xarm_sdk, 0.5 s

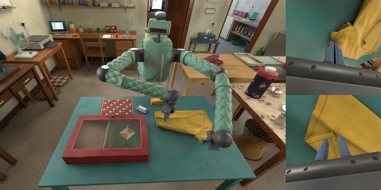R 765 -2 37, 8 -7 -99, -71 69 -11, 26. L 963 229 23, -48 7 -88, -87 13 48, 2. Base. Camera 1438 -239 813, -77 6 -63, 5 100 3
right.set_servo_cartesian([765.3, -2.4, 37.2, -173.8, 0.2, -134.2])
right.set_gripper_position(202)
left.set_servo_cartesian([963.0, 229.4, 22.8, 151.2, 0.0, -98.2])
left.set_gripper_position(15)
base.move(0.0, 0.0, 0.0)

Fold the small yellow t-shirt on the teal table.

right.set_servo_cartesian([768.7, -6.5, 30.5, -184.9, 0.2, -133.4])
left.set_servo_cartesian([963.0, 229.1, 22.8, 151.2, 0.0, -98.2])
left.set_gripper_position(25)
